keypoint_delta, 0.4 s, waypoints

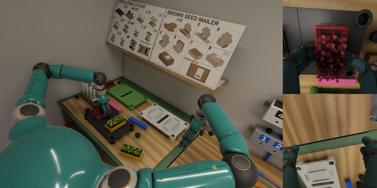R 306 646 567, -1 100 0, -80 -1 -60, 126, tips 0 -75 146, 12 74 147, -12 74 147. L -187 703 800, -1 100 0, -72 0 69, 52, tips 0 35 145, 12 -34 147, -12 -34 147. Base. Camera 768, 5 57 82, 100 -8 0

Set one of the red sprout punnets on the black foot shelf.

L500498500494499506507499494t500505500i500495500m500495500 B500500500
